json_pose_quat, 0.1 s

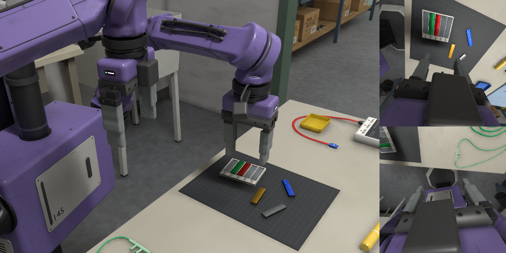R 352 -65 204, 0 0 -100, 0 -100 0, 94. L 514 85 98, 1 0 -100, 99 -13 1, 60. Base. Camera 661 -540 500, -35 81 -48, 92 39 -1
{"right": {"position": [0.352, -0.065, 0.204], "rotation": [0.000, -1.000, -0.001, 0.000], "gripper": 0.094}, "left": {"position": [0.514, 0.085, 0.098], "rotation": [0.002, 0.751, 0.661, 0.002], "gripper": 0.060}, "base": [0.000, 0.000, 0.000]}

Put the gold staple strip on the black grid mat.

{"right": {"position": [0.353, -0.065, 0.204]}, "left": {"position": [0.501, 0.089, 0.111], "rotation": [0.000, 0.751, 0.660, 0.000]}}
